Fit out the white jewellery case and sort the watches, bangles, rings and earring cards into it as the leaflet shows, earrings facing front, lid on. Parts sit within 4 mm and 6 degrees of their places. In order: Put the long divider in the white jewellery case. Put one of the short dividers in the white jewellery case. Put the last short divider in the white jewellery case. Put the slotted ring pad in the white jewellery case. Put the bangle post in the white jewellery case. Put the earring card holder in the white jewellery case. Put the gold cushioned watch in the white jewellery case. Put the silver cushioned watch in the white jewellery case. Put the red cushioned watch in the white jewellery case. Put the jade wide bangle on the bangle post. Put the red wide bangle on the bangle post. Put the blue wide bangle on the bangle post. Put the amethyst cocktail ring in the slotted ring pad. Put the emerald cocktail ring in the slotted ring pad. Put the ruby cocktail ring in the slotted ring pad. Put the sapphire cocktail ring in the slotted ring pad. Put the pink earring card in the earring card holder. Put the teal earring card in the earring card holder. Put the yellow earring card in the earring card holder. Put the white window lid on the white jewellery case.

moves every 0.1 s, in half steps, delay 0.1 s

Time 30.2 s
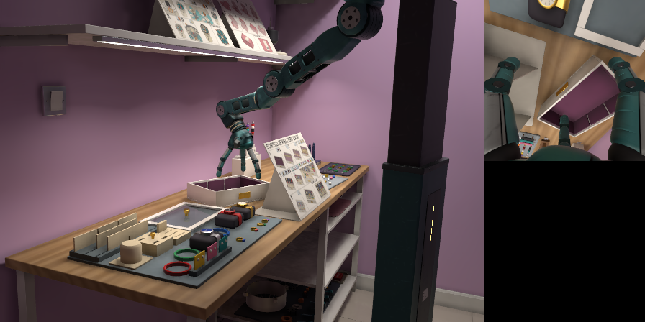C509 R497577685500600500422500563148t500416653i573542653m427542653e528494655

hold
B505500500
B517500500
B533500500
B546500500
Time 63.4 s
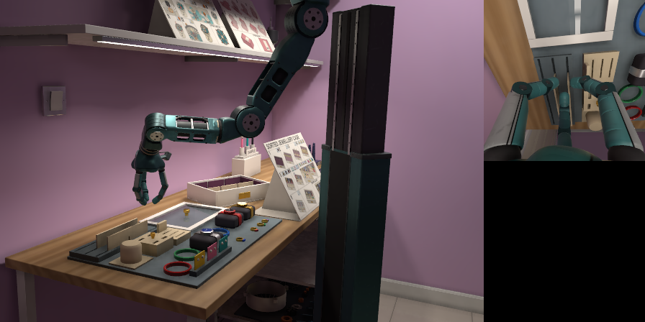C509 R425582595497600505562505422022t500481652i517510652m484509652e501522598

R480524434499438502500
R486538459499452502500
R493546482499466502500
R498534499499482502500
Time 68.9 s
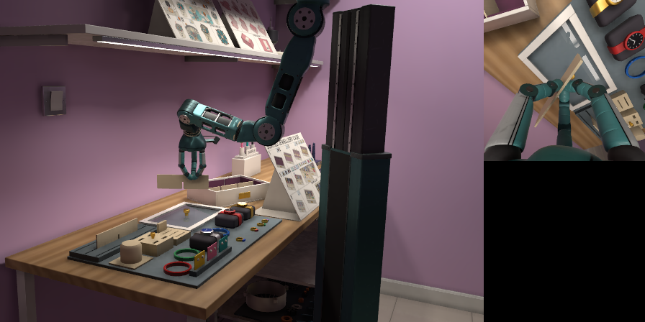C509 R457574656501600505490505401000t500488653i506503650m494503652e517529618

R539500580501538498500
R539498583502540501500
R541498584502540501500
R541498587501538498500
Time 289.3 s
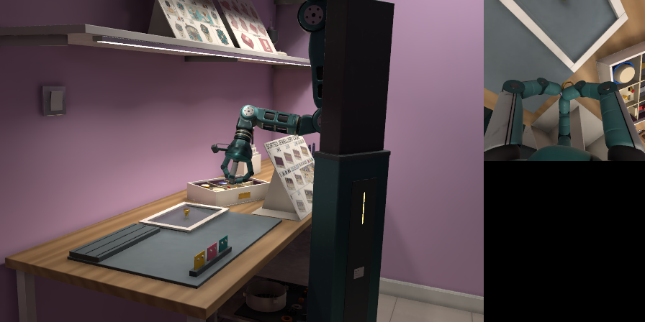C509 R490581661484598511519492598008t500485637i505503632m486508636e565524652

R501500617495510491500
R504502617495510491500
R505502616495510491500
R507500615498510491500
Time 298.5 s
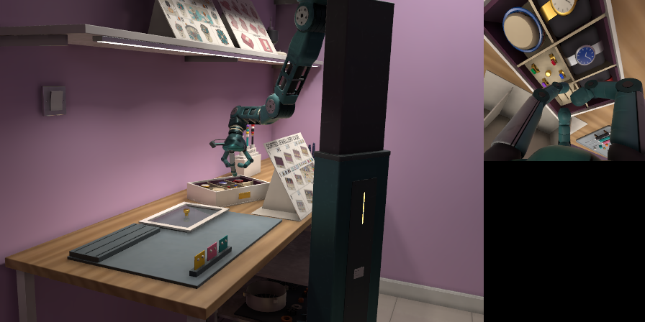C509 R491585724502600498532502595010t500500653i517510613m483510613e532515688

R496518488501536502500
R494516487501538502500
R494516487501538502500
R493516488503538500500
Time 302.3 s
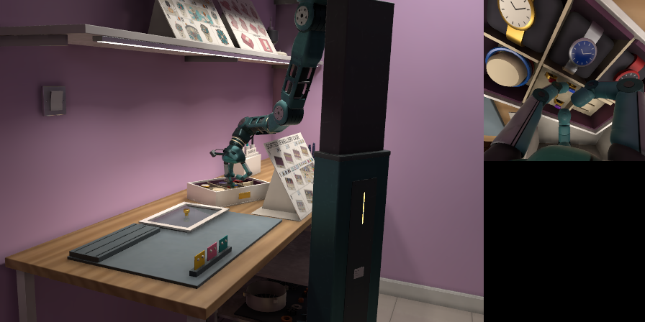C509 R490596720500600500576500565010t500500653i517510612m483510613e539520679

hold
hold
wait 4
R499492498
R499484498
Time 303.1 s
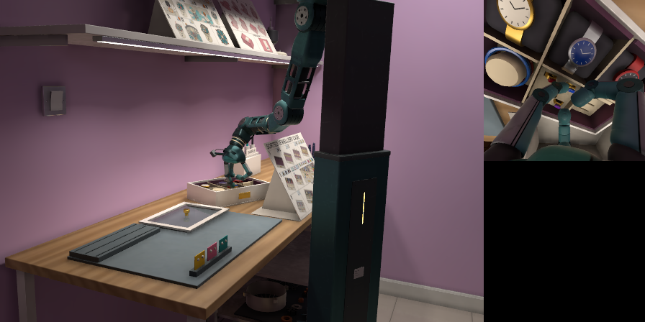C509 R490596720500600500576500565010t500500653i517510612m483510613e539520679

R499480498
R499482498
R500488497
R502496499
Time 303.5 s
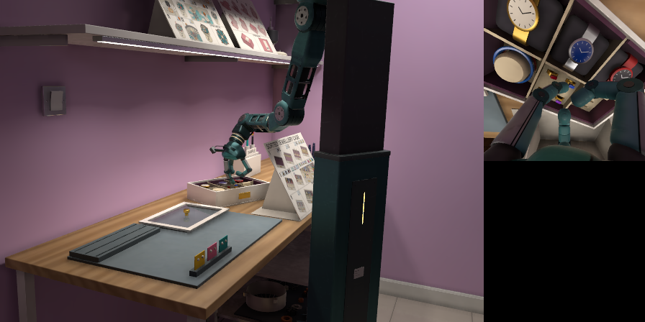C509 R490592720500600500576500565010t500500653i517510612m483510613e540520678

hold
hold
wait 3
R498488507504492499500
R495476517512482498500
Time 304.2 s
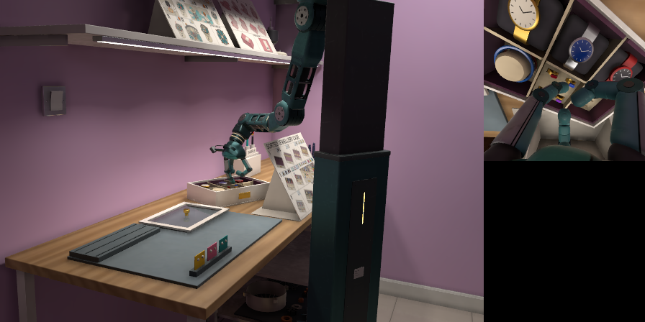C509 R490592720500600501576499565010t500500653i517510612m483510613e539520678

R494478531523462497500
R491488540533444497500
R487492541535432495500
R484490538533430494500
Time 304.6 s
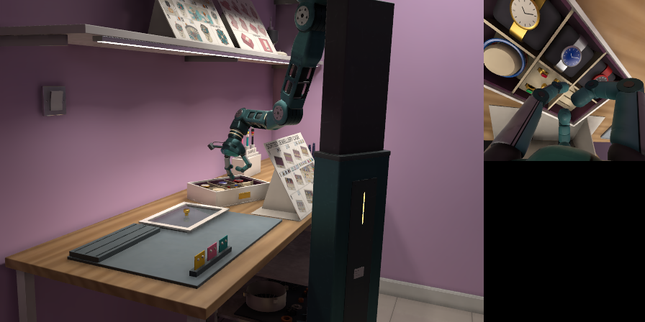C509 R489588727499598519552484584010t500500653i517510612m483510613e537519679

R481490531529428492500
R481490525527428492500
R480492516523428490500
R480496511518426488500
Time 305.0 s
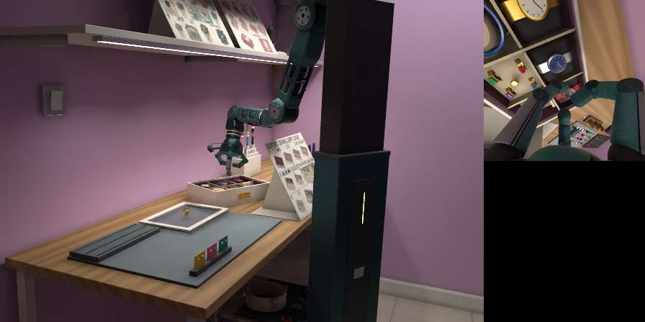C509 R485586734489593536503464593010t500500653i517510612m483510613e533518680

R481500502514426486500
R483502495510426484500
R487506487506426482500
R492508481502426480500
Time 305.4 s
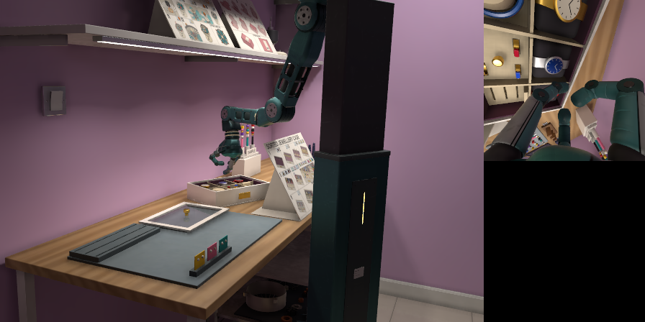C509 R481586734479591537457458580010t500500653i517510612m483510613e531517680

R499510476498426478500
R502510473494426477500
R509510470492428473500
R515510468489430470500
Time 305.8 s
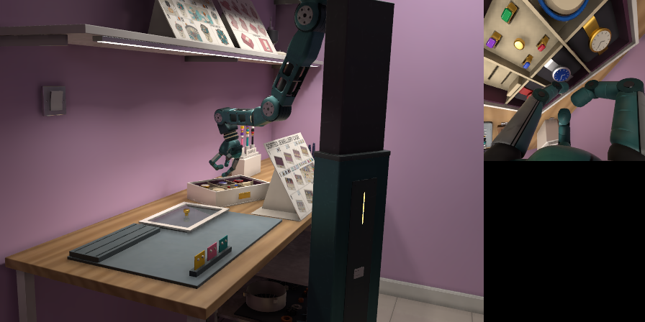C509 R480588729477595522413470540010t500500653i517510612m483510613e526516680

R524510466485432468500
R528508465485436468500
R529510469486448473500
R525514477488462479500
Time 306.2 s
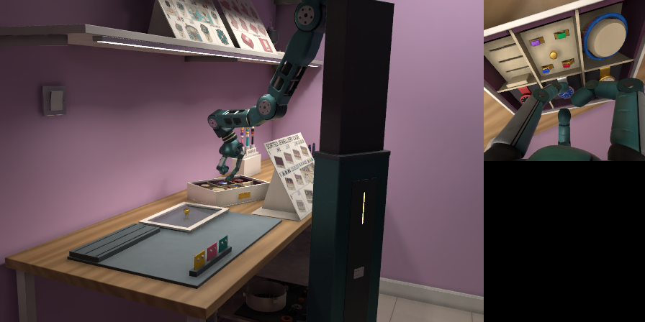C509 R486590721493600504400493495010t500500653i517510612m483510613e523515679

R514510489493480488500
hold
hold
hold
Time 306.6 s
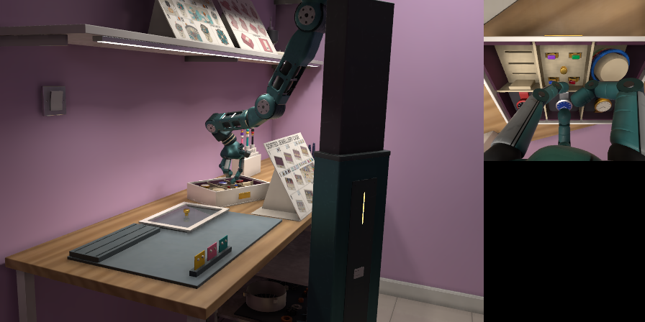C509 R489592719500600499401500483010t500500653i517510612m483510613e522514679

hold
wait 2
R501508502
R501518502500498500500
R500520500
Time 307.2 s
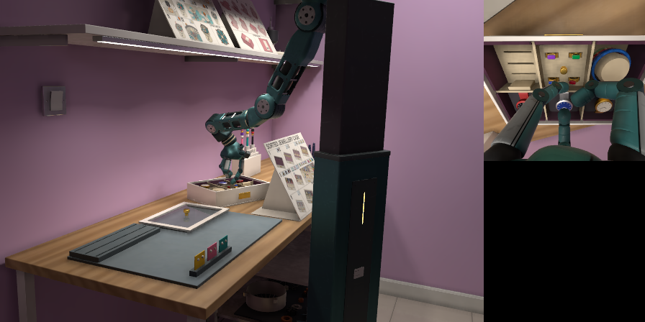C509 R489594719500600499402500483010t500500653i517510612m483510613e522514679

R498516497503500500500
R496510495
R496504495
hold
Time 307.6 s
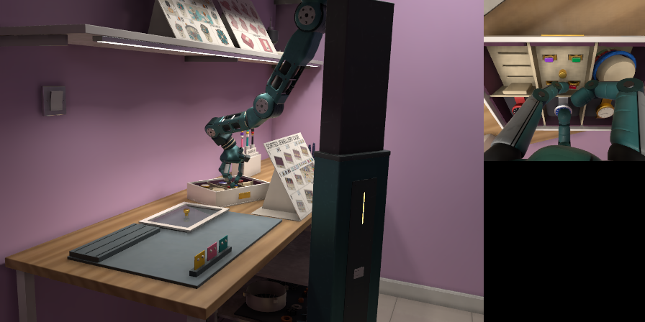C509 R488596718500600501402500483010t500500653i517510612m483510613e521514679

hold
R500500500
hold
hold
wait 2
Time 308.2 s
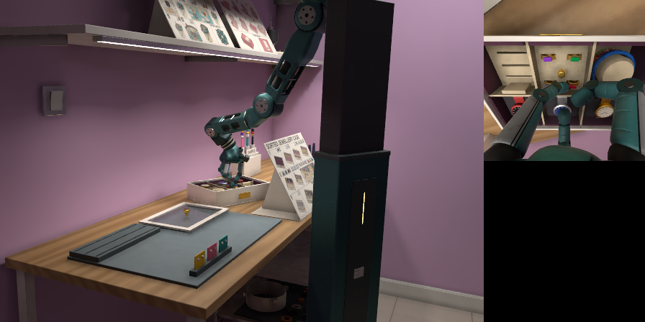C509 R488596718500600501402500483010t500500653i517510612m483510613e521514679

R499500498
hold
R499500498
hold
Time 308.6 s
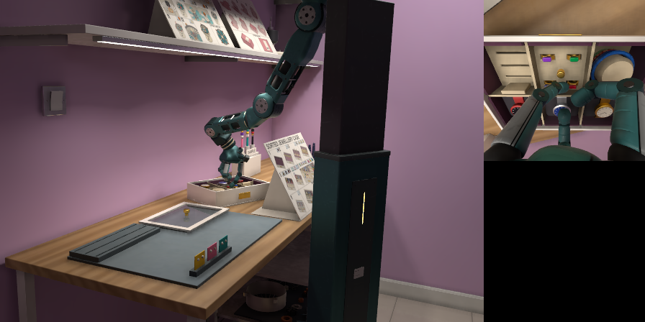C509 R488596718500600501402500483010t500500653i517510612m483510613e521514679

hold
hold
hold
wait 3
R499500498
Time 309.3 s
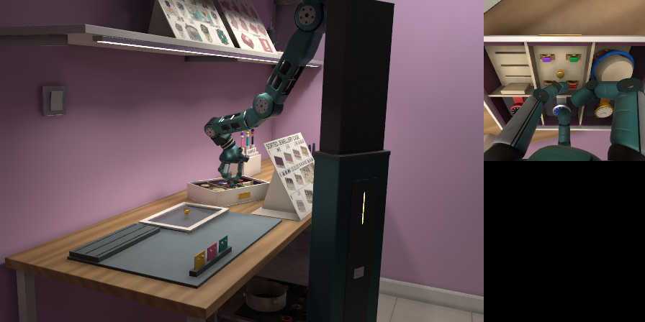C509 R488596718500600501402500483010t500500653i517510612m483510613e520514679

hold
hold
hold
hold
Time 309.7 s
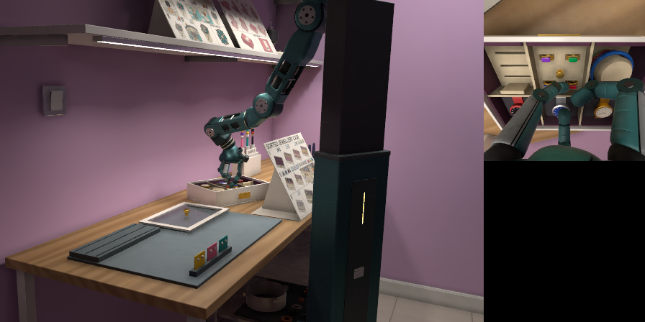C509 R488596718500600501402500483010t500500653i517510612m483510613e520514679

hold
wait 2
R501492502
R502486503
R502482503
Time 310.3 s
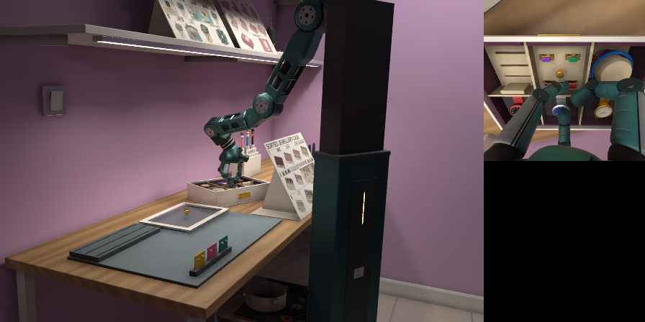C509 R488595718500600501402500483010t500500653i517510612m483510613e521514679

R503482500
R500488500
hold
hold
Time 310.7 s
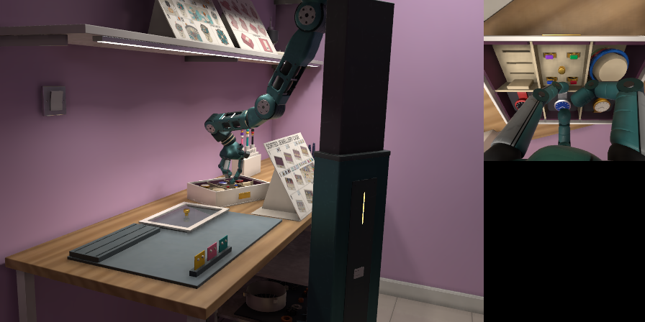C509 R488592718500600501402500483010t500500653i517510612m483510613e522515678

hold
R500498500
hold
hold
hold
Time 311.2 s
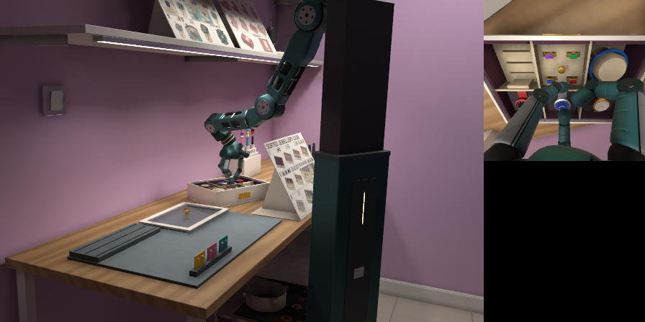C509 R488592718500600501402500483010t500500653i517510612m483510613e522515678

R500488500
R500474500
R500468500502496503500
R502472499502494506500
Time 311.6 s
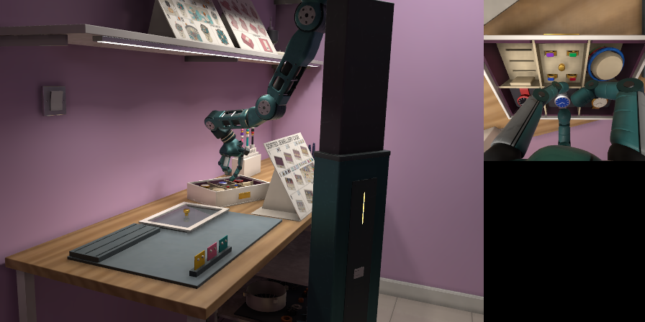C509 R488588718499600501402499482010t500500653i517510612m483510613e524516677

R502484499502496506500
R500494500501500502500
hold
R498500501
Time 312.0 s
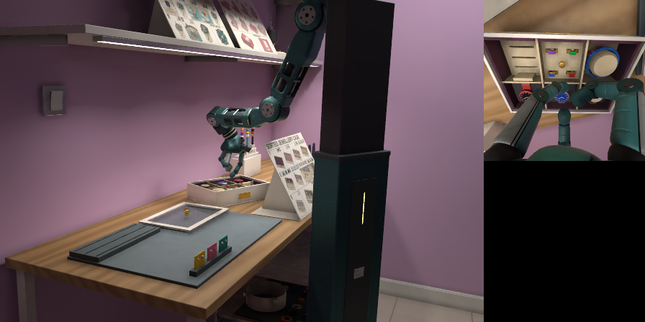C509 R488585718497600502402497480010t500500653i517510612m483510613e526517676

Ri500500501
Rt500488504i503502511m497502511
Rt500460509i518510532m482510532
Rt500434504i541524539m459524539
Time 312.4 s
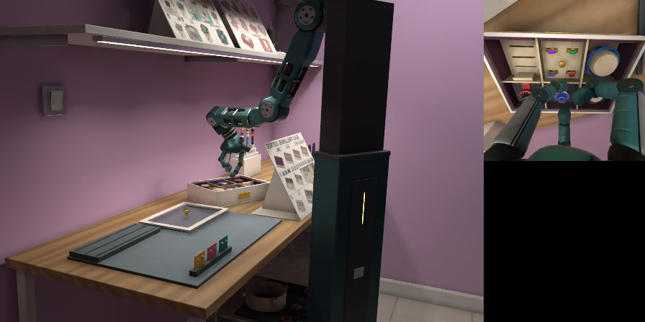C509 R488585718497600502402498480025t500486657i521512626m479512626e526517676

Rt500437498i549529527m450529527
Rt500453491i536521510m464521510
Ri520512499m480512499
hold
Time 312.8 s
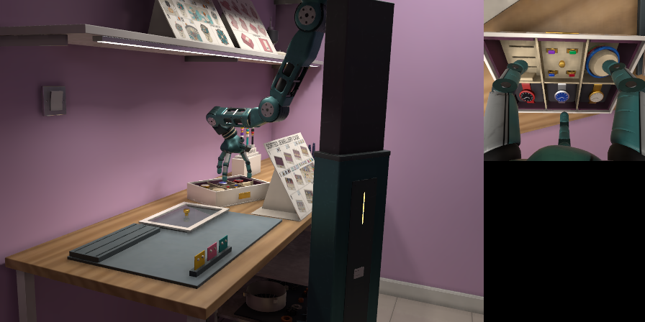C509 R488586718497600502402498480140t500422655i567539653m433539654e526517676

hold
hold
hold
R496488501501492502500t500506500i497498500m503498500
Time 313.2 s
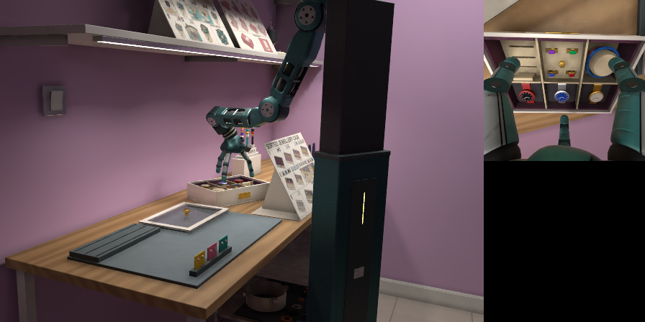C509 R488585718497600502402498480148t500416652i573542652m428542652e526517676

R491478502502484503500t500512500i492495500m508495500
R479480506500476500500t500512500i489494500m511494500
R467488510498468497500t500509500i490494500m510494500
R463494514498464494500t500506500i490494500m510494500
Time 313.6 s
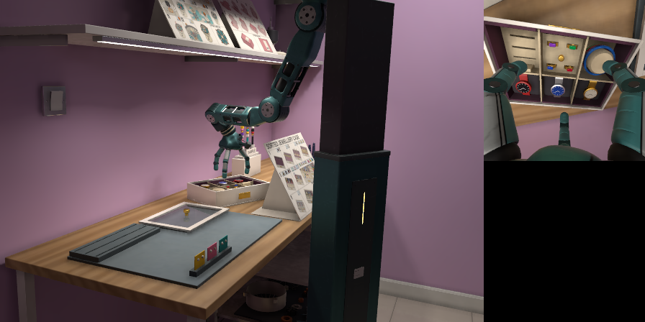C509 R484582719497600501407497464126t500429652i562536652m438536652e524516676

R464496513499462496500t500505500i490494500m510494500
R466496512499462498500t500505500i490494500m510494500
R467494510500462500500t500506500i490494500m510494500
R466492512502464499500t500507500i490494500m510494500
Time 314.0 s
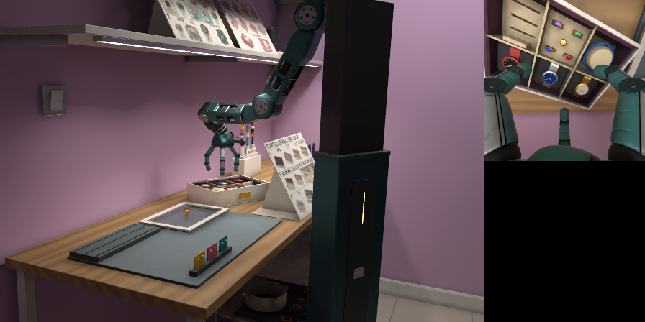C509 R477581722499600500420499440103t500436653i550529652m450529652e519513677

R465496510502464499500t500508500i490494500m510494500
R466500509500468500500t500509500i490494500m510494500
R473504508500474500500t500509500i490494500m510494500
R485504507500486500500t500509500i490494500m510494500
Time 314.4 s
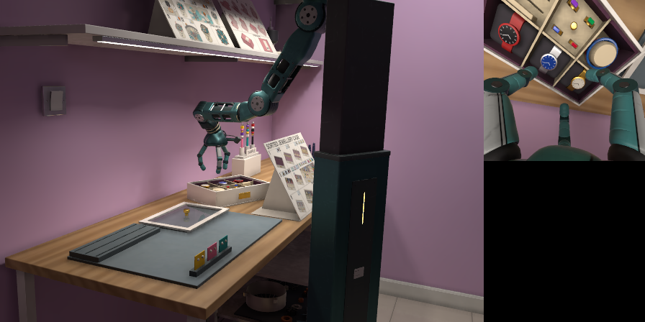C509 R471581724500600500434500425081t500445653i540523652m460523652e516512678

Rt500510500i490494500m510494500
R502500499500500500500t500512500i490494500m511494500
Rt500512500i489494500m511494500
R500500500t500512500i489494500m511494500
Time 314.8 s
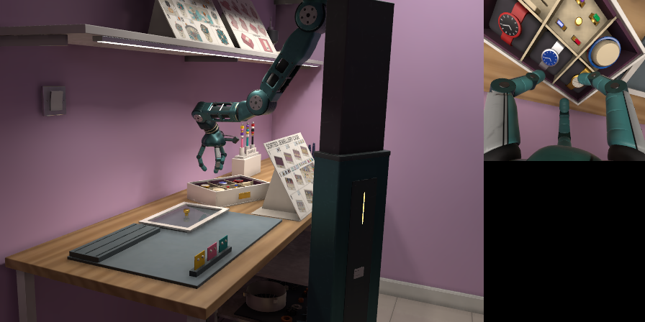C509 R469581724500600500438500422051t500460653i526515653m474515653e515511678

Rt500512500i489494500m511494500
Rt500513500i495497500m505497500
Rt500513500i495497500m505497500 B499500500
Rt500507499i498499499m502499499 B492500505
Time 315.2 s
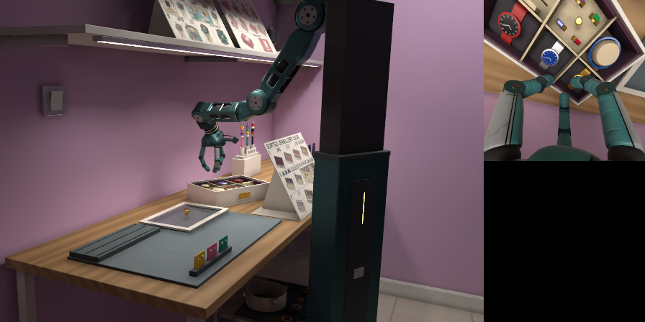C509 R469581725500600500438500422028t500473653i518510653m483510653e515511678

Rt500507496i486492494m513492494 B478500513
Rt500502500i499499500m501499500 B463499522
R504494489t500504499i495497498m505497498 B451499529
Rt500515494i485491490m515491490 B444498534
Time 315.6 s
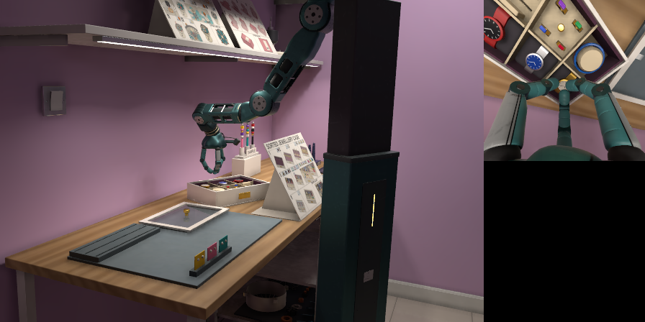C509 R472582708500600499442499418014t500481651i511507651m489507651e520511665

Rt500499501i504502502m496502502 B441498535
Rt500499501i501501501m499501501 B444498533
Rt500494504i508505504m491505504 B452499528
Rm495503502 B464499522
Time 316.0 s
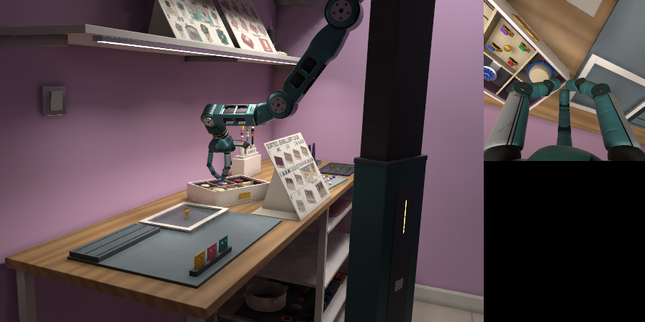C509 R481581679500600500450500413010t500484651i510506651m490506651e532511642

B479500513
R497504506 B493500505
B500500507
B503500516
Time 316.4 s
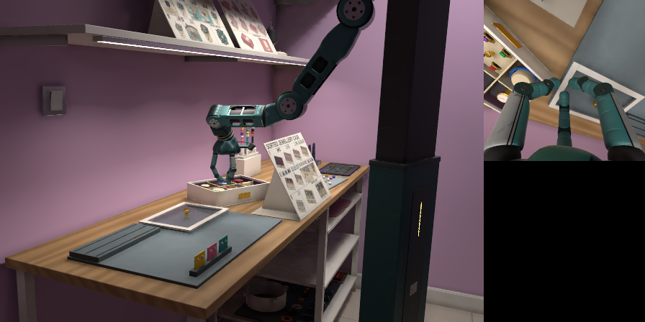C509 R483581673500600500453500412017t500483652i514508652m486508652e536511636

B504500528
R500498496 B504500537
B504500545
R500498496 B505500552
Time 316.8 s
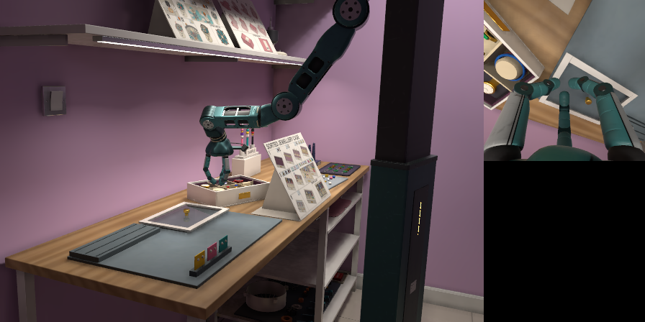C509 R475581663500600500462500408017t500483652i514508652m486508652e532511631

B507500559
B508500566
R498502501 B508500572
B508500577
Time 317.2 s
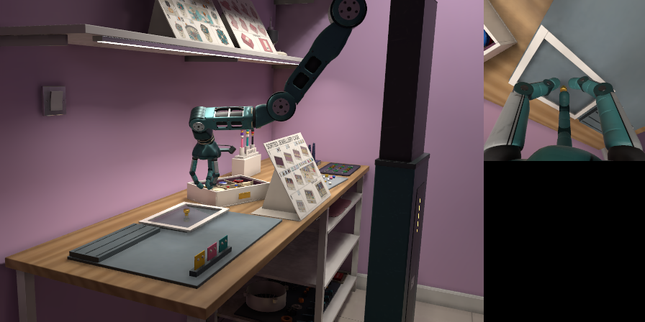C509 R466581645500600500477500403017t500483652i514508652m486508652e527511624

B509501581
B509501583
B509501585
B509501585
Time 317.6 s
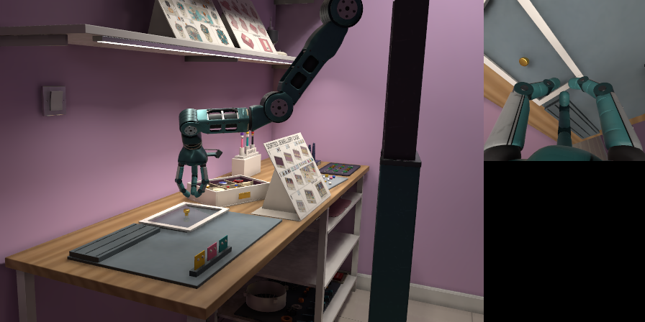C509 R457581612500600500503500400017t500483652i514508652m486508652e521511607

R500500500 B510501585
B510501584
B509501581
B508501577
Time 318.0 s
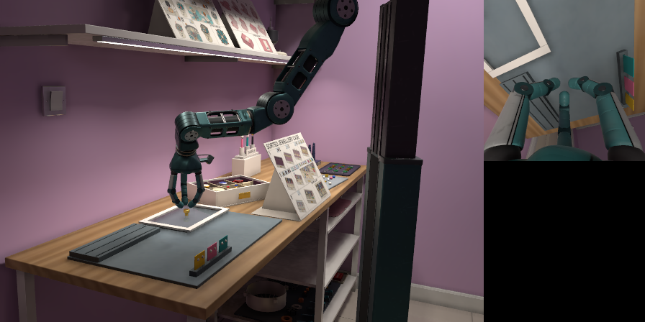C509 R456581585500600500525500403017t500483652i514508652m486508652e520511596

B508501572
B508500567
B507500560
R499500502 B506500553
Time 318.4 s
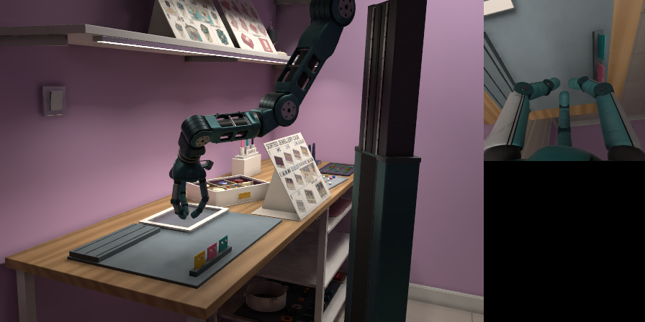C509 R461581559500600500544500410017t500483652i514508652m486508652e522511582

B505500545
B504500537
B503500528
R501500503 B502500518
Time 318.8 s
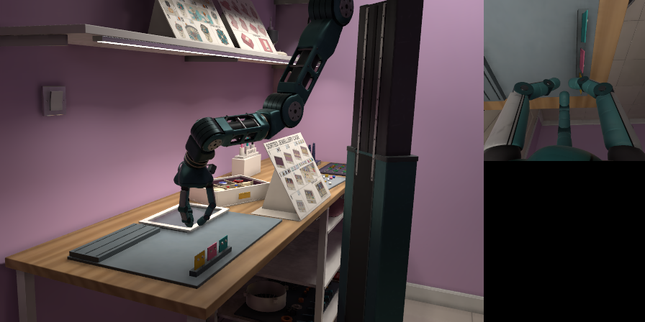C509 R467581543500600500556500417017t500483652i514508652m486508652e524511573

B501500509
R498500503
hold
hold
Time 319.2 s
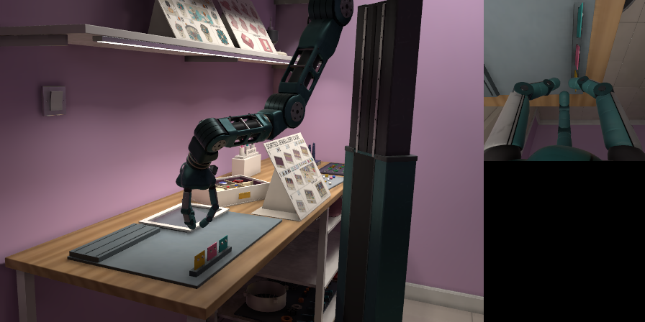C509 R468581542500600500557500418017t500483652i514508652m486508652e525511572

hold
R511512505500518500500
R524526512500536497500
R530536516500548497500
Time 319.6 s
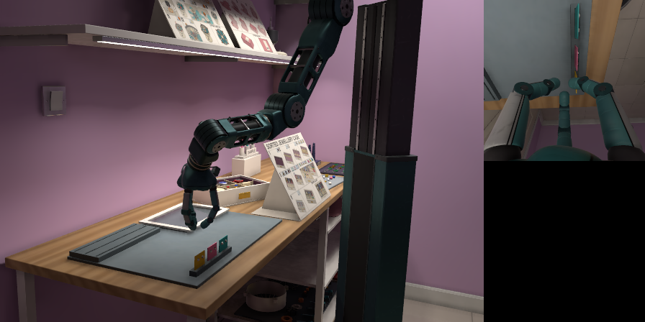C509 R470584543501600500546499411017t500483652i514508652m485508652e525511572

R532536517500552497500
R530534516500550497500
R524528514501540498500
R513516509501524498500
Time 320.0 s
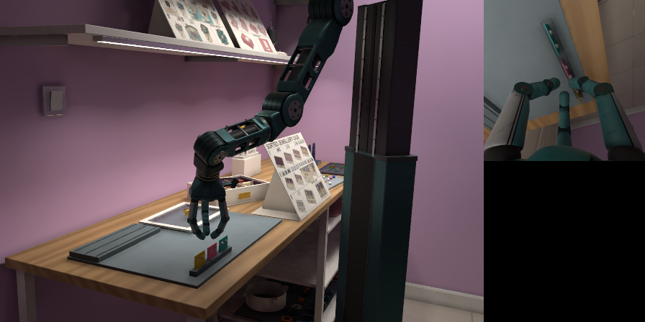C509 R476591547502600499514499401017t500483652i514508652m485508652e523510572

R506504502
hold
hold
hold
R504514498
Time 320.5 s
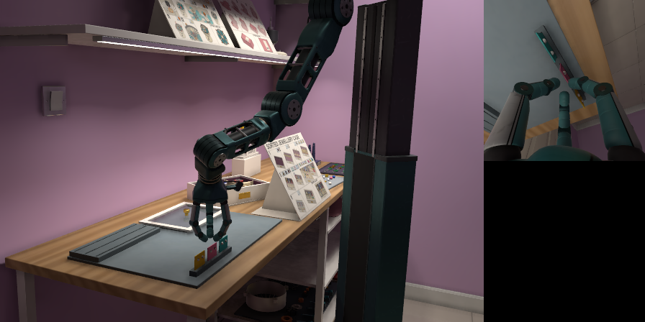C509 R477591547502600499510499400017t500483652i514508652m485508652e523509571

R507526497
R505530496
R501524498
R500514500
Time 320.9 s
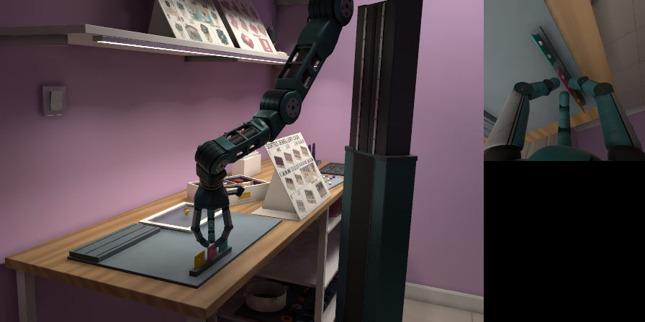C509 R478596546502600499510499400017t500483652i514508652m485508652e521507569

hold
hold
hold
R500500500t500505500i497498500m504498500
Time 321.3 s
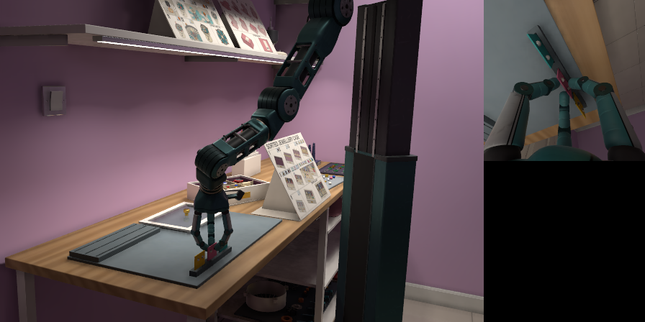C509 R478597546502600499510499400017t500483652i514508652m485508652e520507568

hold
Rt500505500i496498500m504498500
Rt500505500i496498500m504498500
Rt500505500i496498500m504498500
